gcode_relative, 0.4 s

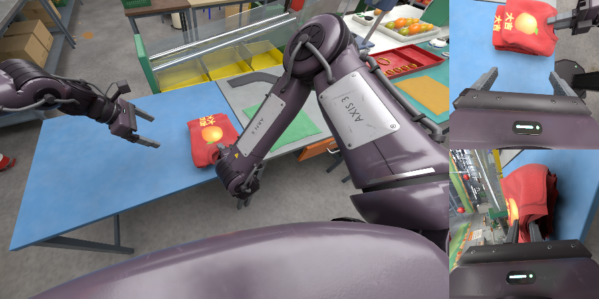R 476 -78 90, 90 14 -42, -41 -7 -91, 20. L 531 137 190, 9 -57 -82, -99 -15 0, 110. Base. Camera 125 -14 622, 54 -12 -83, -22 -98 0

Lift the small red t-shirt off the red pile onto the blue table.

T1 G91 G1 X-1.0 Y0.3 Z-5.5 A0.0 B0.0 C0.0 S7.3
